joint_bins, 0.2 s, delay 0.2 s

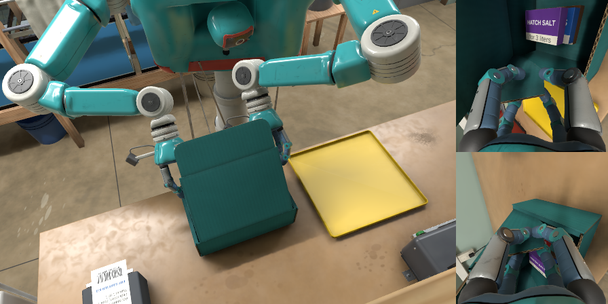R joints 57 46 -71 122 -158 74 121, 481 -110 123, 70 22 -68, -67 53 -52, 1, tips 0 -7 123, 8 0 123, 0 8 123, -8 0 123. L joints 86 27 -99 124 -139 103 0, 409 107 124, 69 22 -69, -26 -82 -52, 28, tips 0 22 123, 21 0 123, 0 -20 123, -20 0 123. Torso joints 546. Base. Camera 838 28 753, -59 -4 -80, 2 100 -7

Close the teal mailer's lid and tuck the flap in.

129 129 129 129 130 129 128 0 128 128 128 128 128 128 128 128 128 128 128 128 148 120 120 139 147 128 151 56 128 128 128 129 128 128 128 128 128 128 128 128 125 128 128 128
